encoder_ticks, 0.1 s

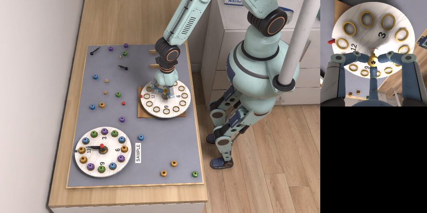R joints -24 30 114 -4 31 -144, 405 186 77, 0 0 -100, -99 16 0, 21, tips 0 -20 132, 17 9 132, -15 8 132. Torso joints 309. Base. Camera 469 1031 1126, -3 -59 -81, -100 4 0
1774,2387,3344,2004,2406,414,21,0,-20,132,17,9,132,-15,8,132,309,0,0,2048

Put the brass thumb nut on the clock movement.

1775,2406,3345,2001,2387,416,6,0,-16,130,11,6,128,-10,5,129,309,0,0,2048
